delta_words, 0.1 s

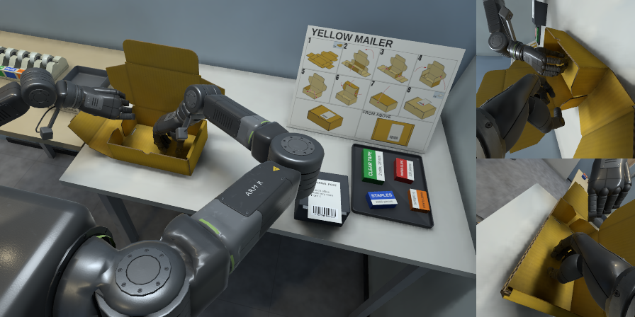R -171 694 605, 1 100 -1, -97 1 26, 23, tips 15 28 125, 22 65 126, 4 66 125, -13 66 122, -28 68 109. L -308 624 672, 17 74 65, -97 -1 26, 13, tips 17 -27 107, 17 -66 108, 6 -43 74, -10 -41 63, -22 -39 57. Base. Camera 712, 2 77 64, 100 -3 0

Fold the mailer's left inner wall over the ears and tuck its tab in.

R right 1 down 2 near 1 tipaway 0 open 1t500500500i499501500m500500500r500501500l500500500 L left 17 up 20 away 1 tipnear 10 tipleft 2 open 3t500501500i500499500m500500501r500500502l501500502
